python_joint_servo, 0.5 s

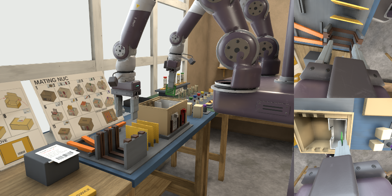R joints -13 15 27 101 -1 29 -4, 446 -105 202, 13 2 -99, 29 -96 2, 2. L joints 15 23 24 107 1 25 -101, 402 278 150, 1 -1 -100, -100 -8 -1, 56. Torso joints 757. Base. Camera -121 855 379, 58 -78 -21, -80 -60 -1
right.servo_j([-0.220, 0.270, 0.469, 1.764, -0.022, 0.505, -0.062])
right.gripper.move(0.002)
left.servo_j([0.260, 0.396, 0.427, 1.869, 0.019, 0.443, -1.767])
left.gripper.move(0.056)
torso.move(0.757)
base.move(0.000, 0.000, 0.000)

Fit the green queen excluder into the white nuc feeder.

right.servo_j([-0.360, 0.302, 0.491, 1.742, -0.106, 0.459, 0.371])
right.gripper.move(0.000)
left.servo_j([0.260, 0.396, 0.427, 1.869, 0.021, 0.442, -1.769])
base.move(0.000, 0.000, -0.001)
